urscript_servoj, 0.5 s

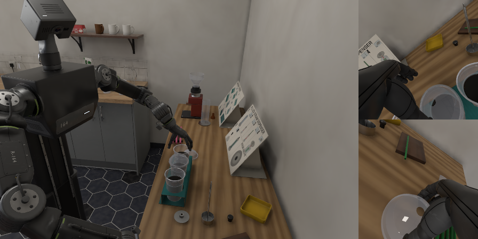R joints 52 35 -90 61 63 -18 27, 580 -194 19, -5 17 -98, 97 26 0, 80, tips 13 -9 104, 17 81 105, 3 86 105, -11 79 102, -24 79 90. L joints 19 58 -35 126 26 -77 67, 464 259 213, 2 -8 -100, -96 -26 0, 81, tips 12 12 102, 18 -90 104, 3 -90 105, -11 -91 102, -23 -89 85. Torso joints 927. Base. Camera 786 -600 808, -32 84 -43, 93 37 2
servoj([0.9058, 0.6128, -1.5732, 1.0692, 1.1005, -0.3218, 0.4749]) # right
rq_move(2) # right
set_thumb([0.013, -0.009, 0.104]) # right
set_index([0.017, 0.081, 0.105]) # right
set_middle([0.003, 0.086, 0.105]) # right
set_ring([-0.011, 0.079, 0.102]) # right
set_little([-0.024, 0.079, 0.090]) # right
servoj([0.3243, 1.0075, -0.6150, 2.1912, 0.4551, -1.3492, 1.1670]) # left
rq_move(0) # left
set_thumb([0.012, 0.012, 0.102]) # left
set_index([0.018, -0.090, 0.104]) # left
set_middle([0.003, -0.090, 0.105]) # left
set_ring([-0.011, -0.091, 0.102]) # left
set_little([-0.023, -0.089, 0.085]) # left
set_torso([0.927])
set_base([0.000, 0.000, 0.0000])

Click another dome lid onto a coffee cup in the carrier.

servoj([0.9274, 0.6593, -1.5541, 1.1700, 1.0432, -0.3791, 0.5304]) # right
rq_move(57) # right
set_thumb([0.012, -0.001, 0.105]) # right
set_index([0.017, 0.076, 0.105]) # right
set_middle([0.003, 0.080, 0.105]) # right
set_ring([-0.011, 0.077, 0.102]) # right
set_little([-0.023, 0.077, 0.091]) # right
servoj([0.3495, 1.0256, -0.5817, 2.0845, 0.5197, -1.2780, 1.1131]) # left
set_thumb([0.013, 0.013, 0.103]) # left
set_index([0.018, -0.091, 0.104]) # left
set_middle([0.003, -0.091, 0.105]) # left
set_little([-0.024, -0.089, 0.085]) # left
